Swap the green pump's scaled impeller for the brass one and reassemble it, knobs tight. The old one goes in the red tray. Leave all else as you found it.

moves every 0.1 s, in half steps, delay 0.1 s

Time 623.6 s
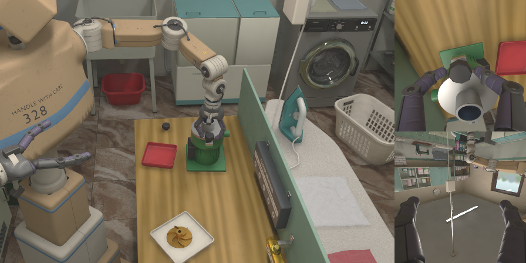C539 R432652425566507575425496566126t500426646i500574647e339681380 L523756560500600500403500523043t500530646i500471647e485665591

L498498501500616500500
L498498501500614500500
L498498501500616500500e505482489
L498496501498616499500
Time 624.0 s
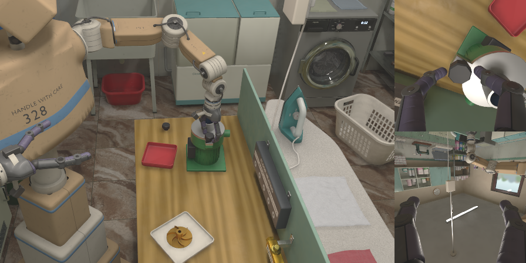C539 R432651425566507575425496566126t500426646i500574647e339681380 L523756560500600500452499588043t500530646i500471647e485662590

L498496501500616500500
L498496501500614500500e502502492
L498498501500614500500
L497500503500614500500e503504497
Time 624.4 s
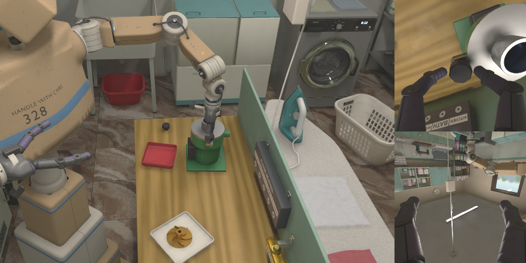C539 R432651425566507575425496566126t500426646i500574647e340681380 L523756560500600500533500594043t500530646i500471647e485659589

L498498501500618500500
L498496501500614500500e502504494
L498496501498614499500
L497498503500616500500e503502497
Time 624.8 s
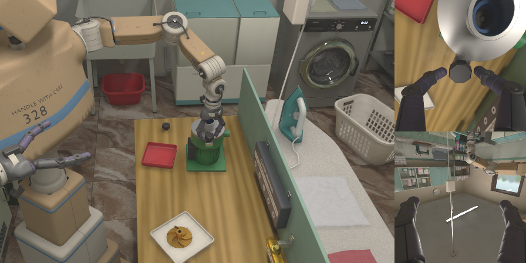C539 R432651425566507575425496566126t500426646i500574647e340681380 L523756560500600500592500538043t500530646i500471647e485659589

L498498501501614498500
L498498501500614500500e504502495
L498496501500614500500
L497498503500614500500e501506496
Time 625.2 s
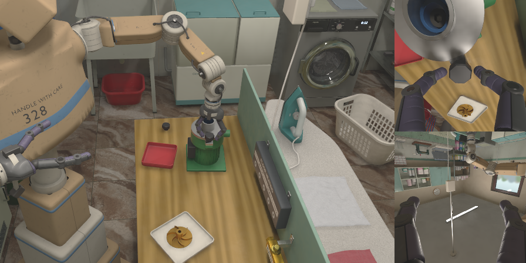C539 R432652425566507575425496566126t500426646i500574647e339681380 L523756560500600500591500458043t500530646i500471647e485659589

L498496501500616500500
L497498503500614500500e501506496
L498496499498614499500
L498498501500614500500e503506497
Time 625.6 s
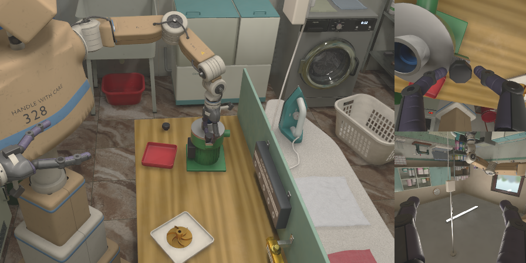C539 R432652425566507575425496566126t500426646i500574647e339681380 L523756561500600500530500405043t500530646i500471647e485659589

L498496501500610500500t500495500i500505500
L495498503500580500500
L498496501500544500500t500495500i500505500
L498498501500516500500t500495500i500506500
